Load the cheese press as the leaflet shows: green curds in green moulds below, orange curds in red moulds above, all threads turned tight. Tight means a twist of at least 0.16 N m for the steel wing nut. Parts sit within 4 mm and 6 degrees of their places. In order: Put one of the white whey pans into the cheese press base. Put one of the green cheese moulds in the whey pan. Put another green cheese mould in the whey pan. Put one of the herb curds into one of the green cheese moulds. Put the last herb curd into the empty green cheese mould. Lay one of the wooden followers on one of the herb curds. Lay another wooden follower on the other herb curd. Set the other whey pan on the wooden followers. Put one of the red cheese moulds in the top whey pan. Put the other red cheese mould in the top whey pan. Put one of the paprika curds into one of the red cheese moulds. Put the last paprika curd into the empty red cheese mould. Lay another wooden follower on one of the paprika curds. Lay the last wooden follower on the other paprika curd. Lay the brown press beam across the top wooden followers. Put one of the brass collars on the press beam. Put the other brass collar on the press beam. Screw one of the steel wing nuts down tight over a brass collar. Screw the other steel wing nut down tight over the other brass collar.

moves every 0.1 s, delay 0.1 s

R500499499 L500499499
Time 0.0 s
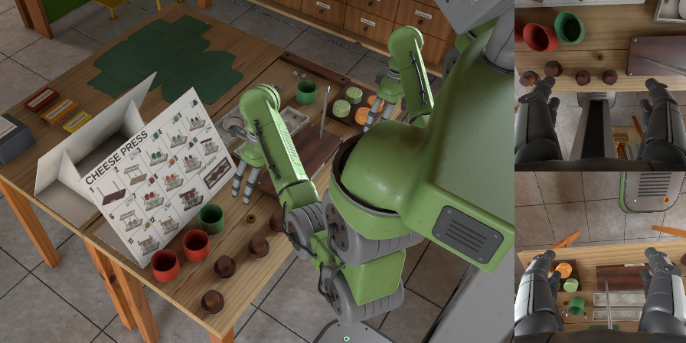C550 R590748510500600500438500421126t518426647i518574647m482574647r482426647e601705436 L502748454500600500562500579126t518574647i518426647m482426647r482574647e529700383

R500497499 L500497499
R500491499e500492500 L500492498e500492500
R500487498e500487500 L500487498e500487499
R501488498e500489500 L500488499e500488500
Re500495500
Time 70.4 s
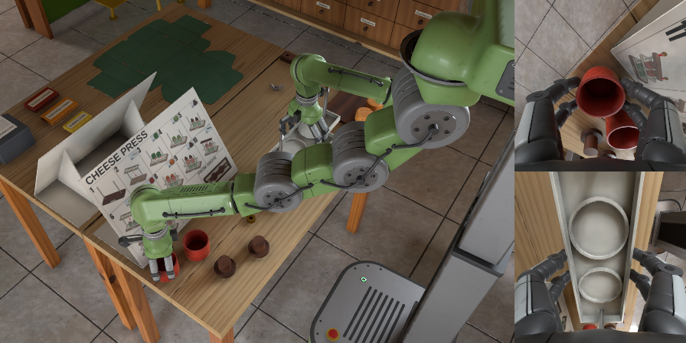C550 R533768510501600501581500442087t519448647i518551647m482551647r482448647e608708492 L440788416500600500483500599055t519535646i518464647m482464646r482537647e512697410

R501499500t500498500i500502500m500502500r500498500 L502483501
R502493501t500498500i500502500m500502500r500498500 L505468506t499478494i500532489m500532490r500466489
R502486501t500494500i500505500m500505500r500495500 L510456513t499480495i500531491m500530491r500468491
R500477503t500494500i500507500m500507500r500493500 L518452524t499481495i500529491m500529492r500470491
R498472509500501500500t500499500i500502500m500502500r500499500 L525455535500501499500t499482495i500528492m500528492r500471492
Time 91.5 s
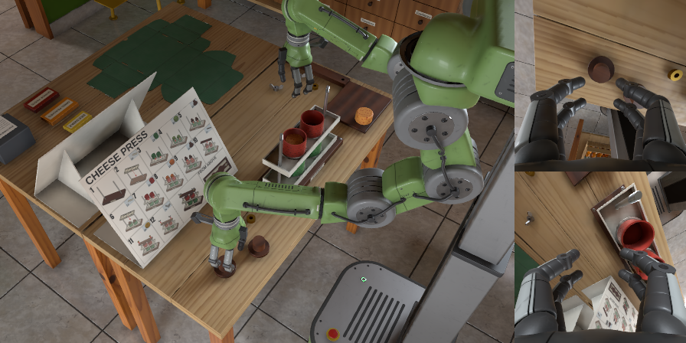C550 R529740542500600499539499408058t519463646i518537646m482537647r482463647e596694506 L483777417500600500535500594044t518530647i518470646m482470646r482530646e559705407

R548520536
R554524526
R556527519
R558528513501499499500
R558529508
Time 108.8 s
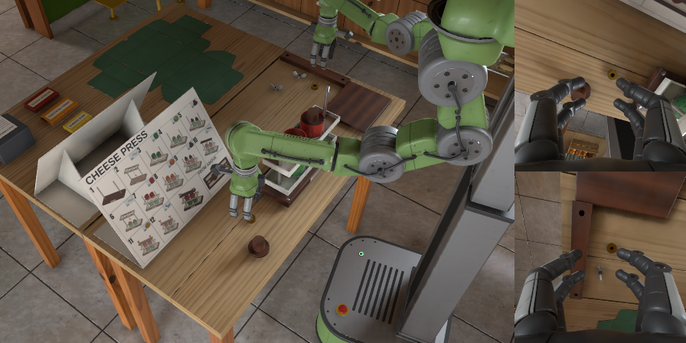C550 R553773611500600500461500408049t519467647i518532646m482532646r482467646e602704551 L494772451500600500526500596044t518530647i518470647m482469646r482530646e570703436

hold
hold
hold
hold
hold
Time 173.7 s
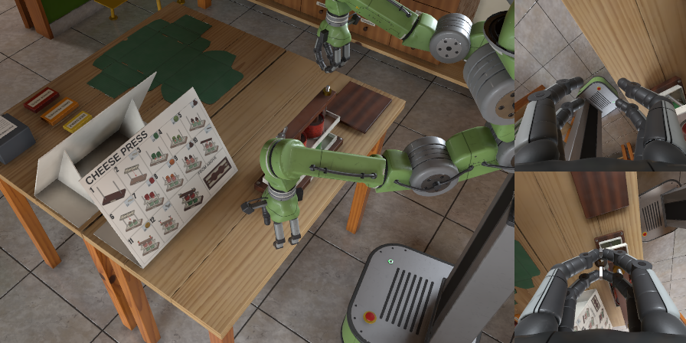C550 R552729544499600501570501428000t518494646i518508646m482508646r482494646e623688520 L513749416500600500468500595049t518532646i518468646m482467646r482533646e590697421

R500501468499484499500 L502499500
R500509480499490499500
R501509490499495500500
R501506496
hold
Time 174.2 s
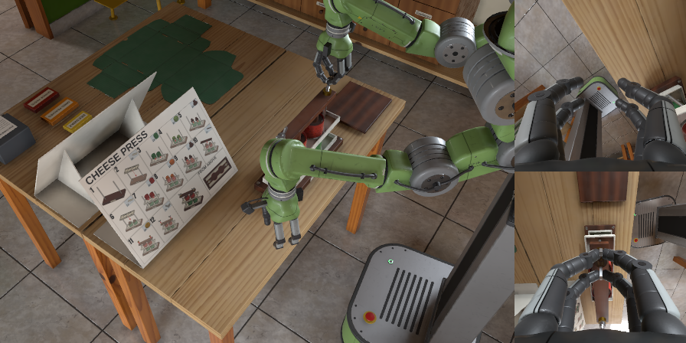C550 R552732534500600500581500441000t518494646i518508646m482508646r482494646e624690517 L513749416500600500468500595049t518532646i518468646m482467646r482533646e590697421

R501500500
hold
R502500500500499500500
hold
R501499500500500500500
R501499500
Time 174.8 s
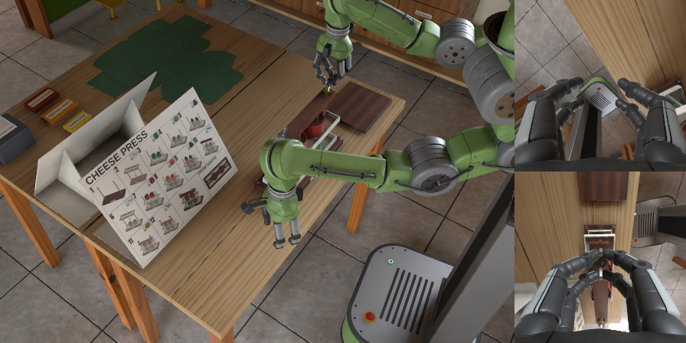C550 R552732534500600500581500442000t518494646i518508646m482508646r482494646e624690517 L513749416500600500468500595049t518532646i518468646m482467646r482533646e590697421

hold
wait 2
R500501500
R498503500499499500500
R498504500499498500500
R499504500t500520489m500470481
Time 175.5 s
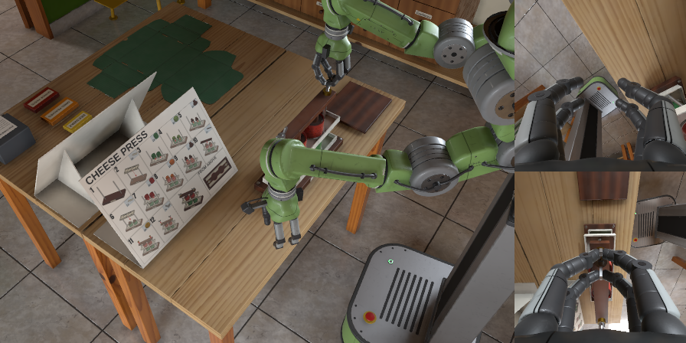C550 R551733534500600499582500442000t518494646i518508646m482508646r482494646e624690517 L513749416500600500468500595049t518532646i518468646m482467646r482533646e590697421

R500505500
R501505499
R502505500
R502505500
R501505500
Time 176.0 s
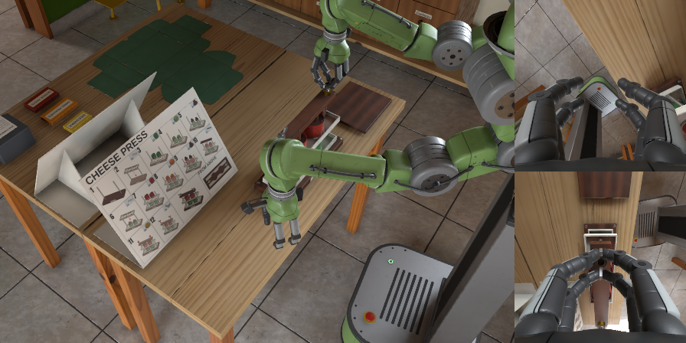C550 R550736534500600499582500443000t518494646i518508646m482508646r482494646e623692517 L513749416500600500468500595049t518532646i518468646m482467646r482533646e590697421

R501502500
hold
hold
R502500500500509500500
R503501500501521500500t500515492i500476486m500477487r500522488
R503501500501535500500t500505498i500491497m500492497r500508497
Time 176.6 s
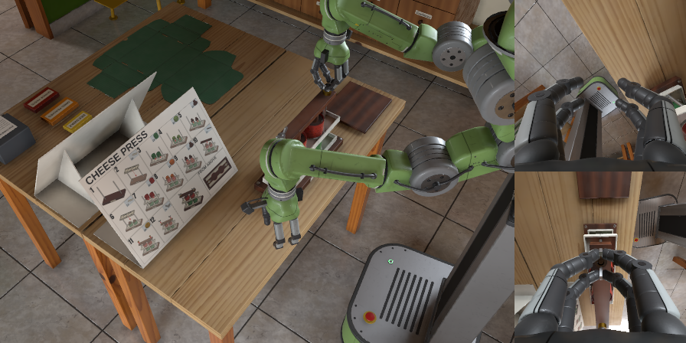C550 R550737534500600499579500439000t518494646i518508646m482508645r482494646e624692517 L513749416500600500468500595049t518532646i518468646m482467646r482533646e590697421

R503501499500547500500t500499500i500501500m500501500r500499500
R502501499500553500500t500499500m500501500r500499500e500497500
R502501500500553500500t500501500m500499500r500501500
R502501500499547500500t500502499i500501500m500500499r500501500
R501501499499537500500t500500499i500503500m500502500r500499500
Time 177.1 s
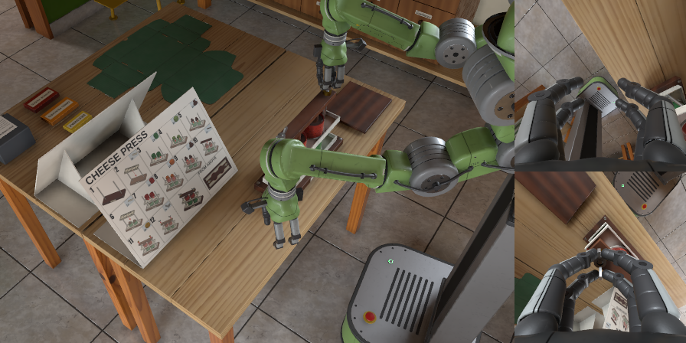C550 R551737534500600500501500400002t518491647i518509646m482510646r482491646e625688517 L513749416500600500468500595049t518532646i518468646m482467646r482533646e590697421

R495500499500520500500t500492499i500509501m500509500r500491500
R487499500t500496499i500503500m500505500r500496499
R480499509500499501500t500492499i500507500m500507500r500492500
R479499519500497501500i500503500r500497500
R490500528500497500500t500490500i500509500m500508501r500491501
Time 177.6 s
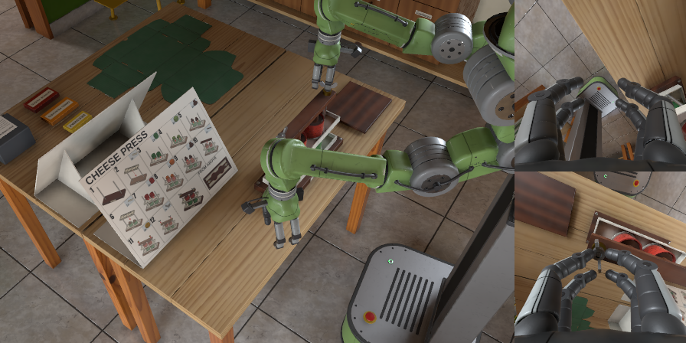C550 R544737537500600500477500403017t519483646i518516646m482516646r482485646e617686519 L514749416500600500468500595049t518532646i518468646m482467646r482533646e590697421

R506500532500496500500t500496500i500506500m500504500r500495500
R527499526500495501500t500493500i500508499m500509500r500491500
R543499514501495501500t500498501m500505500r500495500
R548500497501496500500t500494500i500506498m500508500r500492500
R542501483500496500500i500505499m500504500r500495500
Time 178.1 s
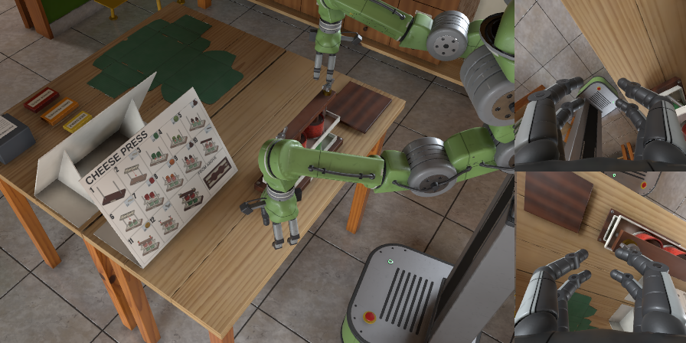C550 R551737548499600500483500401038t519475646i518529647m482525646r482476646e624688521 L513750416500600500468500595049t518532646i518468646m482467646r482533646e590697421

R521500473500495500500t500496500i500503500m500504500r500495500
R498501470500495499500i500498500
R473502476500495498500i500497501m500505501
R457502486500496499500
R453500502500496500500m500505501
